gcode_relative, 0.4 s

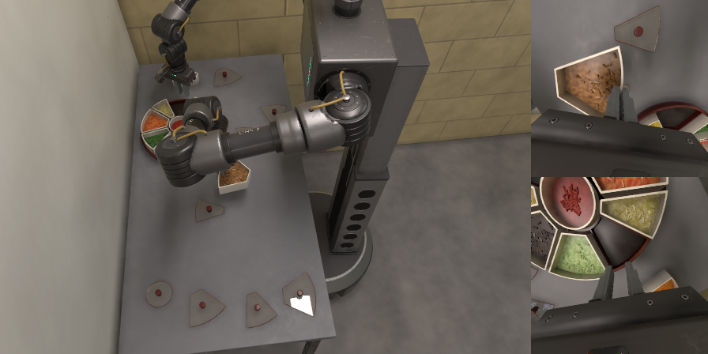R 552 -273 95, 0 0 -100, 88 -47 0, 22. L 394 101 115, 0 0 -100, 96 -28 0, 3. Base. Camera 258 871 1257, -1 -54 -84, -100 2 0

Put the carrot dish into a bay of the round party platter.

T1 G91 G1 X35.4 Y-96.9 Z0.5 A-0.4 B-0.3 C8.3 S21.7
T2 G91 G1 X54.4 Y-33.5 Z0.4 A0.2 B0.0 C30.5 S0.0
